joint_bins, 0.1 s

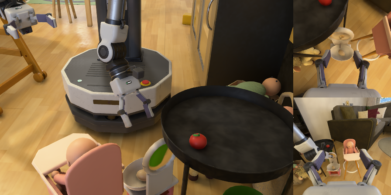R joints 93 5 110 131 -97 -9, 542 -123 627, 72 69 -7, 69 -72 -7, 96. L joints 77 -19 64 76 38 -23, 606 162 383, 48 41 -78, 64 -77 -1, 66. Torso joints 450. Camera 1242 222 875, -84 -5 -55, -6 100 1

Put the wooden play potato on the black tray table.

129 128 129 128 128 128 255 128 128 128 128 128 128 176 119
